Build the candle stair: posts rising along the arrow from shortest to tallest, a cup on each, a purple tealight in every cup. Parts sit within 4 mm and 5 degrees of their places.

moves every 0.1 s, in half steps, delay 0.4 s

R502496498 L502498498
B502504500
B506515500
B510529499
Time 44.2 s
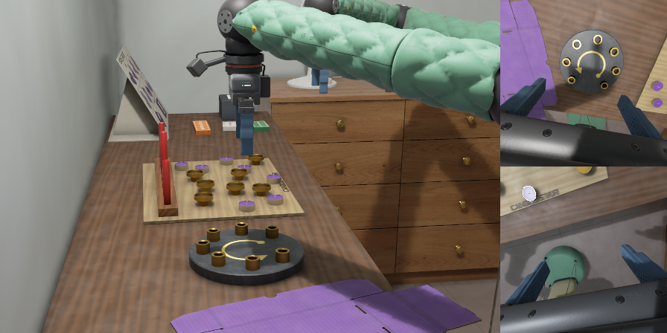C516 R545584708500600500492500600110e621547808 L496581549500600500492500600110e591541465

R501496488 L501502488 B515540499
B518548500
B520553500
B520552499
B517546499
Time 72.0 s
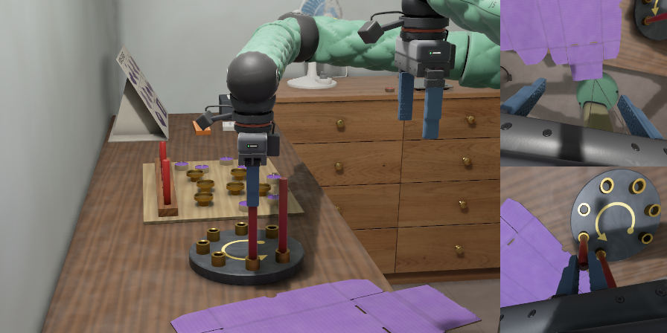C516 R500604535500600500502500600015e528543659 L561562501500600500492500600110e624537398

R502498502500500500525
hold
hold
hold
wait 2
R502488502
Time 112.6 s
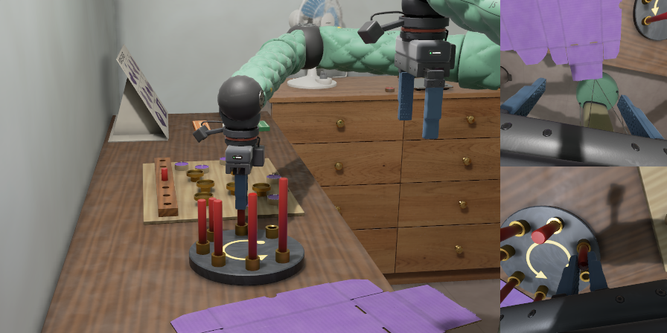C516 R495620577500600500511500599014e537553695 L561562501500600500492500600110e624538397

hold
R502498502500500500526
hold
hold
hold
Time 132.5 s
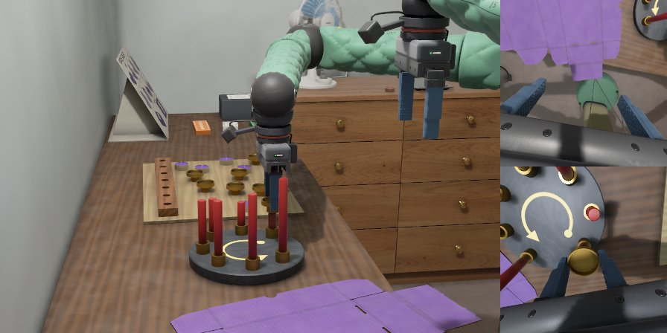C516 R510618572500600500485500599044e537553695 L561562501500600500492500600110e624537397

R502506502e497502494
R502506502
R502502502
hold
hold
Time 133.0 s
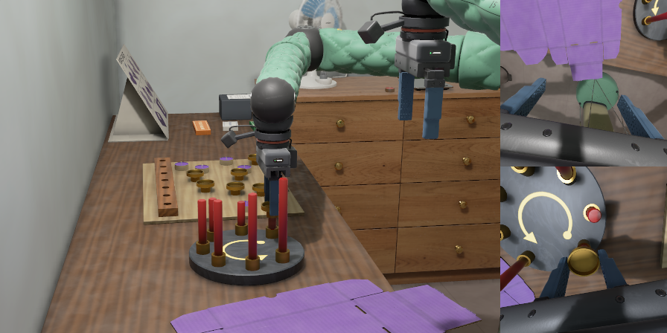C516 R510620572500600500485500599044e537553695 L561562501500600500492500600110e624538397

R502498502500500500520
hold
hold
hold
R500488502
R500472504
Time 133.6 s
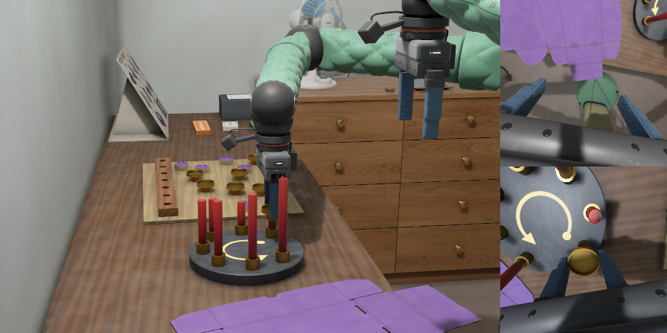C516 R510621572500600500485500599061e537553695 L561562501500600500492500600110e624538398

R501460508
R502458518500502500500
R500464544500506500500
R498476577500510500500
R496488601500514500500
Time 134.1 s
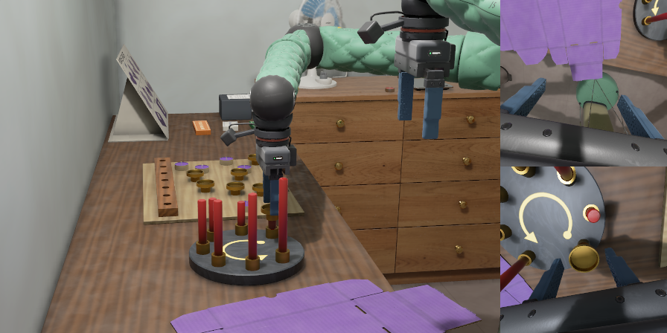C516 R510616573500600500485500599064e537551696 L561562501500600500492500600110e624538398

R497500609500514500500e544506582
R495504611500514500500e551504585
R495508611500514500500e552512579
R497512609500514500500e554514573
R495514611500516500500
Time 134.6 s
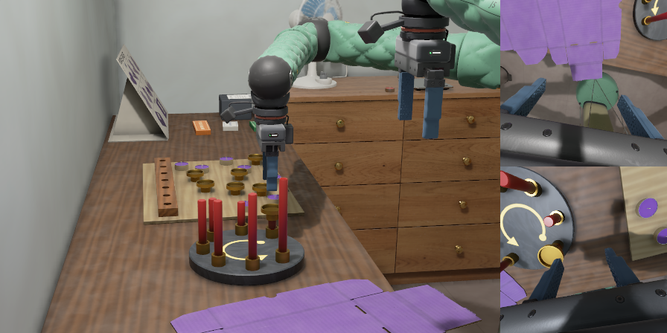C516 R509612594500600500494500600064e547550714 L561561501500600500492500600110e624537398

R497518611500516500500
R497520609500514500500
R495526607500514500500e558516558
R496530601502514500500e553510549
R498532581502510500500
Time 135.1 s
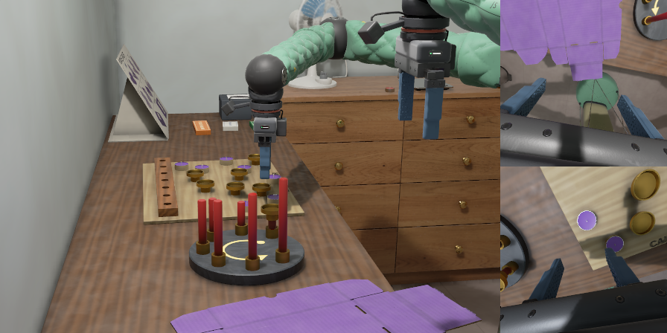C516 R507616623500600499509501600064e564552737 L561562501500600500492500600110e624538397

R499530550500506500500
R498518524
hold
hold
R502496500
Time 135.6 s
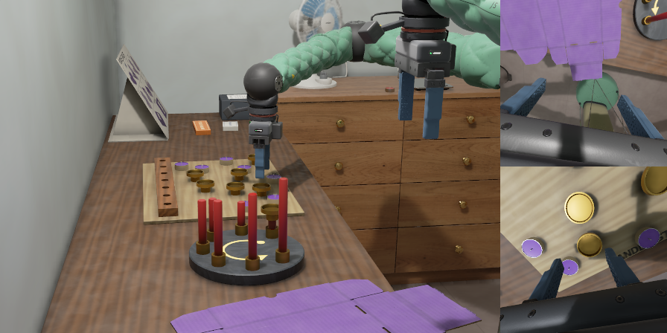C516 R506624647500600500519501598064e578556750 L561561502500600500492500600110e624538397

hold
R502502500
R502512500
R502522500
R502528498
R502528500
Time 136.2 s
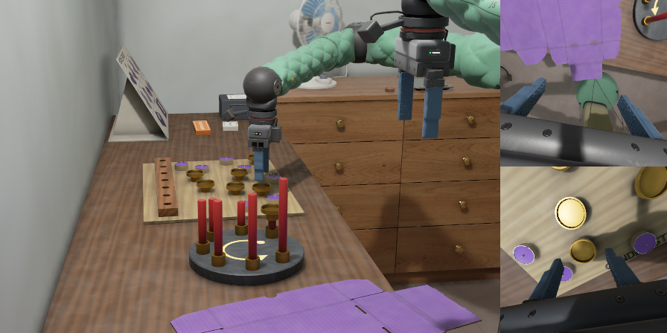C516 R506626648500600500519500598064e579557751 L561562501500600500492500600110e624538397

R502524502
R502514502
R502504500
hold
R502498500500500500472
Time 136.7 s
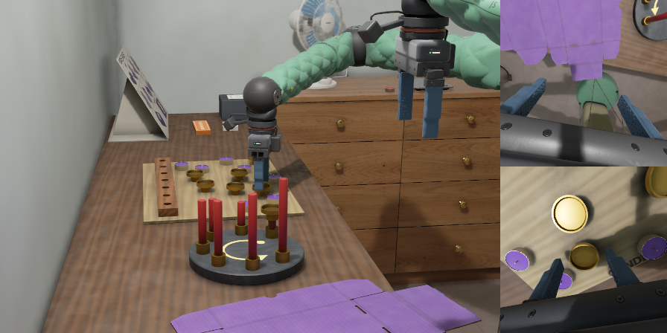C516 R506633648500600500519500598064e578560750 L561562501500600500492500600110e624538397

hold
hold
hold
hold
hold
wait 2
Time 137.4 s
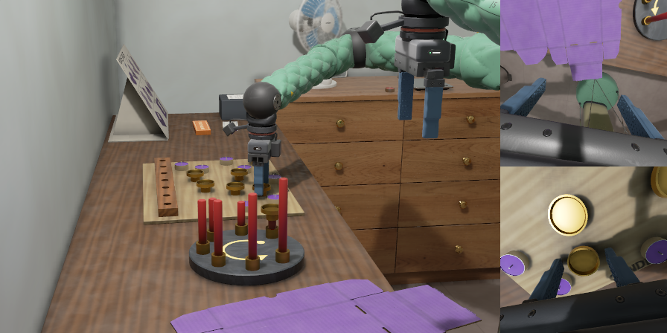C516 R506634648500600500519500598064e578560750 L561562501500600500492500600110e624538397

R502494500
R502482500
R502468496
R498454478
R493444454e460478466 Le492500503
R491444429e443474450
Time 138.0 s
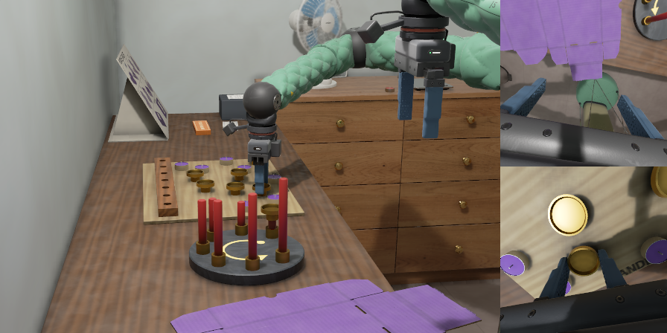C516 R506634648500600500519500598044e578560750 L561562501500600500492500600110e624538397

R489452413
R488458405
R486460403
R486464403
R488468401e433486416
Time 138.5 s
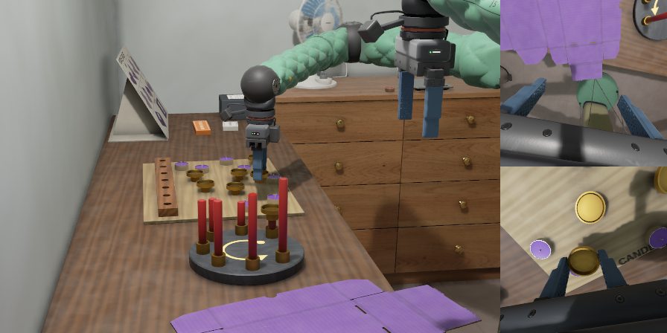C516 R504621636500600500519500598044e568554742 L561562501500600500492500600110e624538397

R488472403e437482412
R486474399
R486480401
R486482403
R487490409
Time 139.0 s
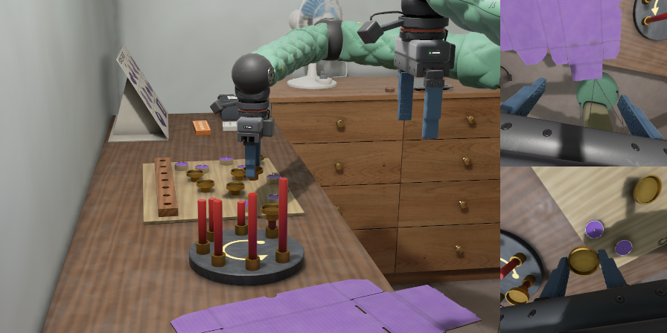C516 R500612609500600500519500598044e551549721 L561562501500600500492500600110e624538397

R490500419e459504416
R495512450e474508444
R498516478e487510471
R502510498e495512488
R502500502e495508488
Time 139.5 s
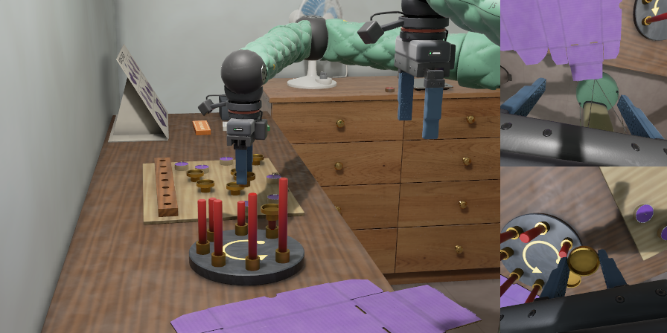C516 R495609581500600500519500598044e538548698 L561562501500600500492500600110e624538398

Re495508490
hold
R502500502
R502502502
R502506504
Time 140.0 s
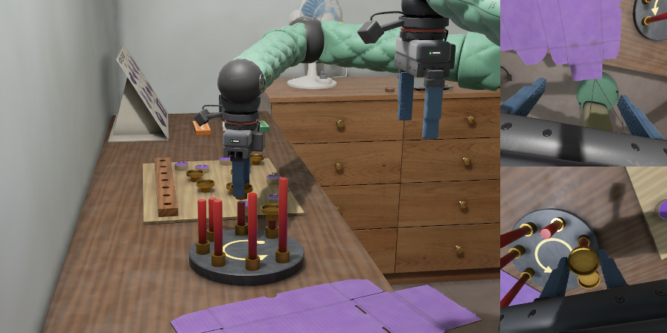C516 R495611576500600500519500598044e537548696 L561561501500600500492500600110e624538398

R502506504
R502506502
R502506502
R500506502
R500506502
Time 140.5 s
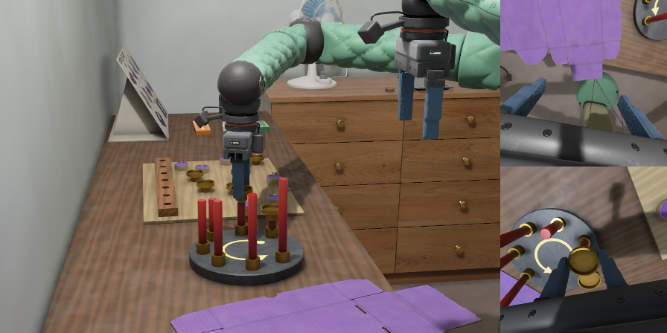C516 R495613577500600500519500598044e537549696 L561562501500600500492500600110e624538398

R502506502
R502506502
R502506502
hold
hold
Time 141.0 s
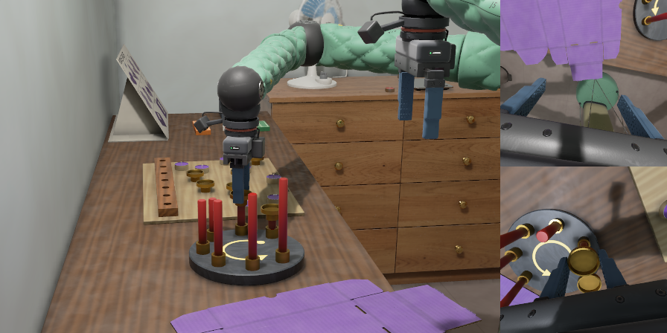C516 R495616576500600500519500598044e537551696 L561562501500600500492500600110e624538398

hold
hold
R502498502500502500520
hold
R502498502500500500500
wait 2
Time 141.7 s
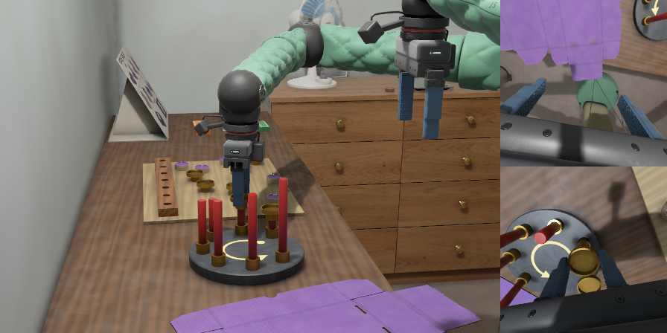C516 R495617576500600500520500598044e537551696 L561562501500600500492500600110e624538398

hold
R502488502
R502472502
R501462508
R500458518500498500500
R498464542500494500500
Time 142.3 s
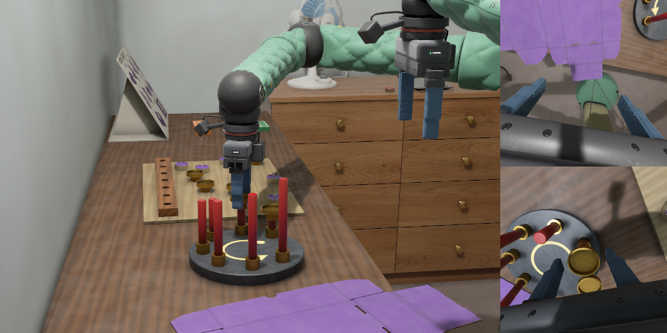C516 R495616576500600500520500598064e537551696 L561562501500600500492500600110e624538398

R498480575500490500500
R496496599500486500500e533504567
R495506609500486500500e540508574
R497510607500486500500e541514572
R495514605500486500500e543518570
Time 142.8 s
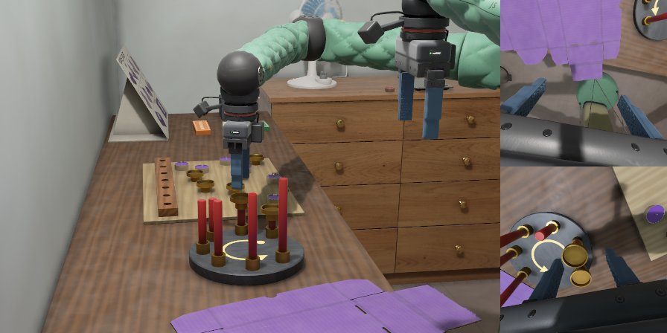C516 R494608586500600500515500599064e541548704 L561562501500600500492500600110e624538398

R495518607500486500500e545522568
R495522609500486500500e547520564
R495524609500486500500e546520558
R495526607500486500500e548518555
R494532601500486500500
